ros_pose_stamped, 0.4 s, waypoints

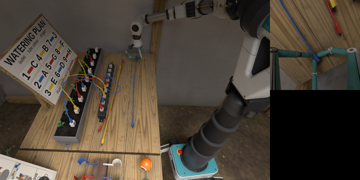R 347 -656 -11, 0 0 -100, 32 -95 0, 15, tips 0 -13 166, 13 7 167, -12 6 167. Base. Camera 473 331 786, -8 -65 -76, -99 11 1
pose: {position: {x: 0.3471, y: -0.6562, z: -0.0112}, orientation: {x: 0.986, y: 0.165, z: 0.000, w: 0.001}}
gripper: {position: 0.0149}
thumb: {thumb_x: 0.0000, thumb_y: -0.0133, thumb_z: 0.1660}
index: {index_x: 0.0127, index_y: 0.0070, index_z: 0.1672}
middle: {middle_x: -0.0124, middle_y: 0.0059, middle_z: 0.1667}
base: {forward: 0.0000, left: 0.0000, turn_left: 0.000}

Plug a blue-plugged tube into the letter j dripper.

pose: {position: {x: 0.3471, y: -0.6559, z: 0.0135}, orientation: {x: 0.986, y: 0.165, z: 0.000, w: 0.001}}
gripper: {position: 0.0004}
thumb: {thumb_x: 0.0000, thumb_y: -0.0121, thumb_z: 0.1655}
index: {index_x: 0.0082, index_y: 0.0047, index_z: 0.1645}
middle: {middle_x: -0.0089, middle_y: 0.0052, middle_z: 0.1654}
base: {forward: 0.0000, left: 0.0001, turn_left: 0.000}
